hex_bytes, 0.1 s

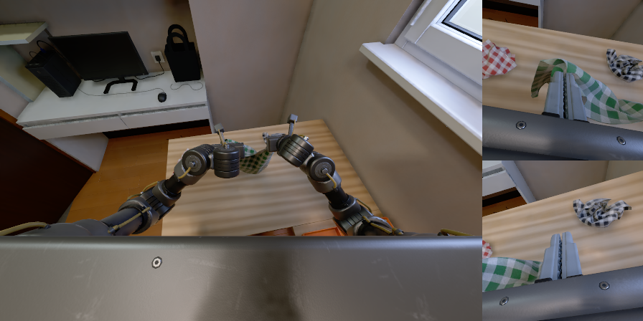R 137 508 424, -9 64 76, 99 -1 12, 2. L -50 507 387, -6 65 76, 100 0 8, 2. Base. Head 0 58. Camera 815, 0 85 53, 100 0 0

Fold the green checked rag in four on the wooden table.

800800800800800800F6C800800800800800800F6A800800800800800
